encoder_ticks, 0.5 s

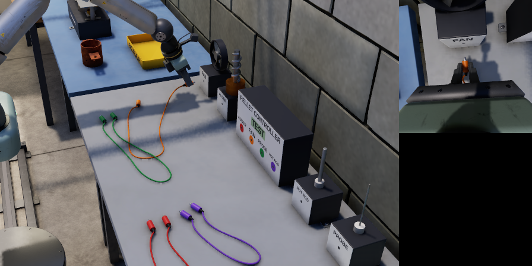R joints -21 48 -29 84 38 33 -24, 730 21 55, 41 0 -91, 0 -100 0, 14. Torso joints 473. Base. Camera 188 -1514 925, 30 78 -56, 94 -35 1
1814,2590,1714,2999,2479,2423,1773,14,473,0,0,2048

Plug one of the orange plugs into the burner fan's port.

1834,2677,1680,2818,2444,2597,1847,0,473,0,0,2048
